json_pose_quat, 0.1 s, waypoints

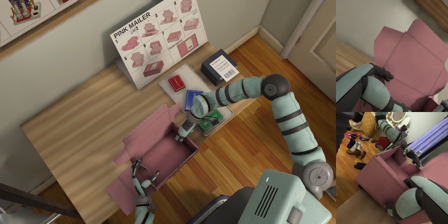R 493 -57 887, 0 6 -100, -4 100 6, 5, tips 13 34 101, 17 50 102, 4 52 102. L 478 142 934, 31 -95 -8, -95 -30 -13, 69, tips 16 0 105, 18 -80 105, 6 -83 105. Base. Camera 217 257 2222, 28 -23 -93, -64 -77 0
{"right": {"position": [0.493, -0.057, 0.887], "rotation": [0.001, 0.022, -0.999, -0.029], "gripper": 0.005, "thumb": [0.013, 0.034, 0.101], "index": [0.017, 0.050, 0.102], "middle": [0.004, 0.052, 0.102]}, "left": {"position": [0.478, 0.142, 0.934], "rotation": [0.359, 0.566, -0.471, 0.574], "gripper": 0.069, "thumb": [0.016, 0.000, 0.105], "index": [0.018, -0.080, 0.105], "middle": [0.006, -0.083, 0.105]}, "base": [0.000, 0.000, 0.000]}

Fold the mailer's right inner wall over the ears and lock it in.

{"right": {"position": [0.494, -0.058, 0.889], "rotation": [0.002, 0.014, -0.996, -0.090], "gripper": 0.000, "thumb": [0.016, 0.052, 0.091], "index": [0.017, 0.037, 0.097], "middle": [0.004, 0.046, 0.101]}, "left": {"position": [0.479, 0.142, 0.929], "rotation": [0.364, 0.568, -0.466, 0.573], "thumb": [0.013, 0.001, 0.104], "middle": [0.003, -0.079, 0.105]}}
